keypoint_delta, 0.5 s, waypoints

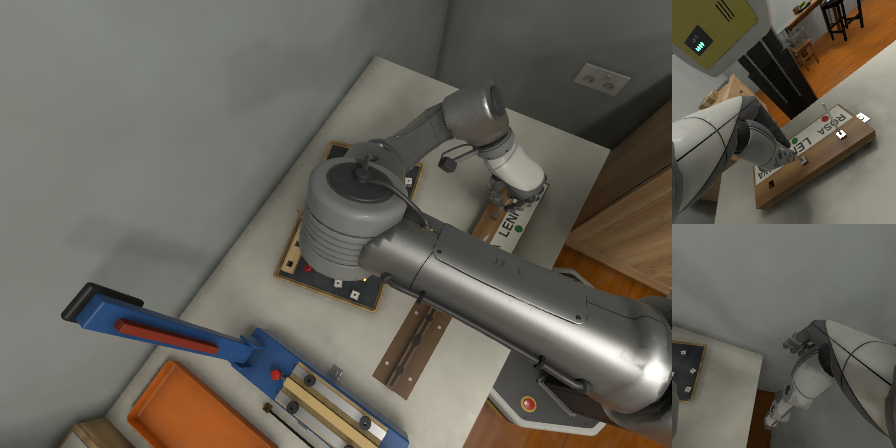R 187 317 533, 0 100 0, -64 0 77, 104, tips 9 -10 133, 25 112 135, 7 113 135, -11 113 131. L 252 681 276, 7 100 -5, -79 9 60, 0, tips 17 -40 135, 17 -60 136, 7 -47 77, -11 -44 69. Camera 778, -12 93 34, 99 13 0

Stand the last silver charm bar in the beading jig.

R500500500500500500500500500i500500500 L500500500494501504504500496t499505500i499493500m500500502r500501502
